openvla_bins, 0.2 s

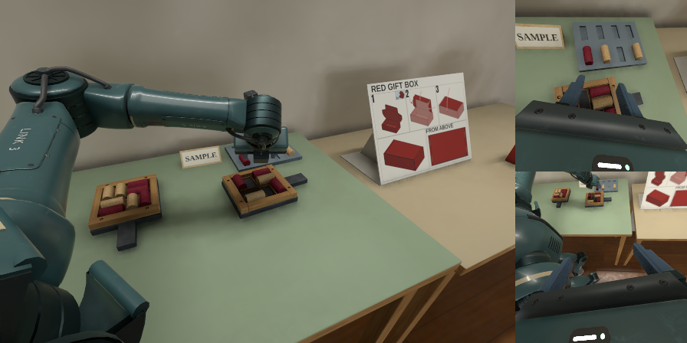R 358 65 -37, -38 13 91, 83 -39 40, 110. L 4 -45 609, -2 21 98, 100 -1 3, 58. Base. Head 34 34. Camera 1248, 0 -83 -56

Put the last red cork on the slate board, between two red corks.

128 128 128 128 128 128 255 122 121 133 128 150 143 134 128 128 128 128 128
